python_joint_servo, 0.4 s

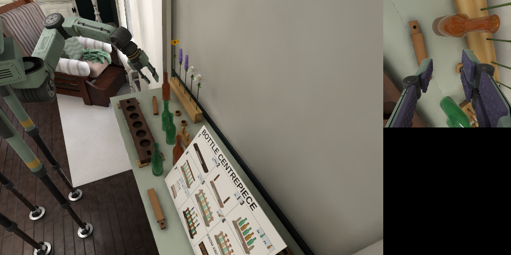R joints -66 108 75 124 -92 -72 56, 714 -31 172, 46 -13 -88, 76 -46 46, 39. Torso joints 605. Base. Camera 338 -933 781, 42 58 -70, 84 -53 6
arm.servo_j([-1.150, 1.881, 1.311, 2.158, -1.611, -1.260, 0.975])
arm.gripper.move(0.039)
torso.move(0.605)
base.move(0.000, 0.000, 0.000)

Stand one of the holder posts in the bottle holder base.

arm.servo_j([-0.899, 1.880, 1.471, 1.880, -1.829, -1.501, 0.975])
